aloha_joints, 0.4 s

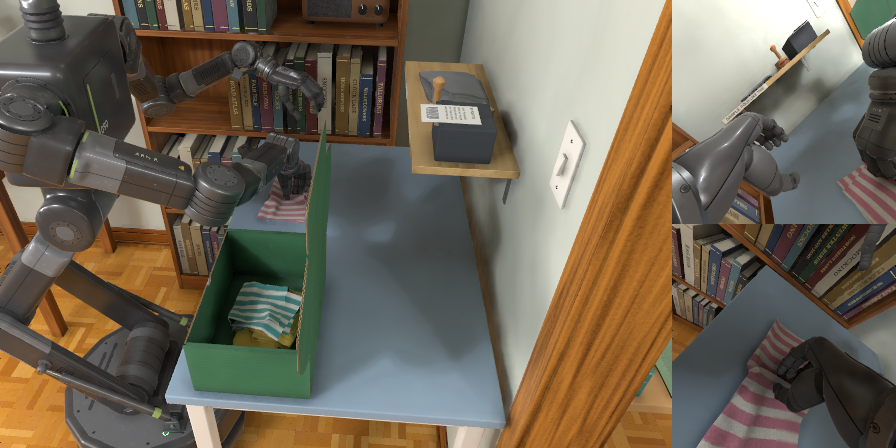R joints 64 -6 -92 64 70 -44 -8, 409 213 775, -1 -3 -100, 19 98 -3, 15, tips 16 33 123, 21 62 124, 4 64 124, -13 60 121, -28 62 109. L joints -3 41 20 116 69 -56 -22, 454 354 951, 43 -19 -88, -80 36 -47, 50, tips 15 -14 124, 21 -79 126, 4 -79 125, -13 -80 122, -28 -82 109. Torso joints 311. Base. Camera 526 -984 1623, 1 78 -62, 100 0 1
[-0.053, 0.710, 0.353, 2.027, 1.201, -0.982, -0.390, 0.52, 0.015, -0.014, 0.124, 0.021, -0.079, 0.126, 0.004, -0.079, 0.125, -0.013, -0.080, 0.122, -0.028, -0.082, 0.109, 1.114, -0.113, -1.611, 1.113, 1.214, -0.767, -0.141, 0.15, 0.016, 0.033, 0.123, 0.021, 0.062, 0.124, 0.004, 0.064, 0.124, -0.013, 0.060, 0.121, -0.028, 0.062, 0.109, 0.311, 0.000, 0.000, 0.000]

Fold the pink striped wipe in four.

[-0.053, 0.710, 0.353, 2.026, 1.202, -0.982, -0.391, 0.52, 0.015, -0.014, 0.124, 0.021, -0.079, 0.126, 0.004, -0.080, 0.125, -0.012, -0.080, 0.122, -0.028, -0.082, 0.109, 1.113, -0.112, -1.613, 1.112, 1.213, -0.768, -0.141, 0.23, 0.015, 0.029, 0.125, 0.021, 0.066, 0.125, 0.004, 0.066, 0.125, -0.013, 0.066, 0.121, -0.028, 0.068, 0.109, 0.311, 0.000, 0.000, 0.000]
